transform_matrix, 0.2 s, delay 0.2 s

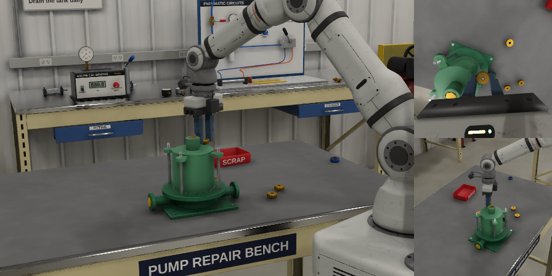R 660 55 172, 0 0 -100, 11 -99 0, 28. Camera -557 1069 544, 74 -63 -23, -65 -76 -2
matrix: 0.994 0.106 0.004 0.660 0.106 -0.994 -0.002 0.055 0.004 0.002 -1.000 0.172; gripper: 0.028

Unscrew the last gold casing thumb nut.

matrix: 0.476 0.880 0.001 0.662 0.880 -0.476 -0.005 0.057 -0.003 0.003 -1.000 0.173; gripper: 0.018
